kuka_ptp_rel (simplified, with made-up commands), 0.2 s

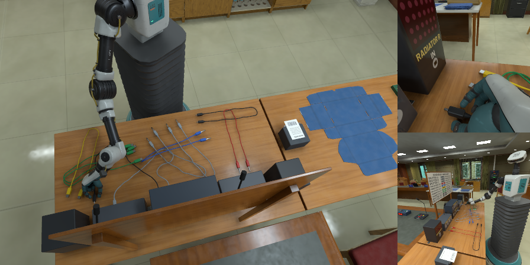R joints 12 33 47 -23 -54 146, 386 -687 14, 50 -36 -79, -58 -81 0, 14, tips 16 27 125, 16 67 125, 7 43 74, -10 40 66, -21 39 60. Torso joints 433. Base. Camera 845 -591 1231, -27 37 -89, 70 71 8

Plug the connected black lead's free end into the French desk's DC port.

GRIP(6.7)
SET_thumb({thumb_x 0.1, thumb_y 6.0, thumb_z 0.0})
SET_index({index_x -0.9, index_y -3.9, index_z 0.0})
